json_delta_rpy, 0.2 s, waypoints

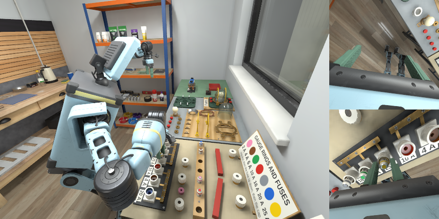R 321 -344 918, 1 0 -100, -79 -61 -1, 30. L 479 282 1157, 0 0 -100, 0 -100 0, 110. Base. Camera 164 -874 1461, 30 83 -47, 93 -37 -6

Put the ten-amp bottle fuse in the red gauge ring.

{"right": {"position": {"x": 1.3, "y": -3.4, "z": 20.4}, "grip": 0.31}, "left": {"position": {"x": 0.0, "y": 0.0, "z": -0.2}}, "base": {"forward": -0.1, "left": 0.0, "turn_left": 0.0}}
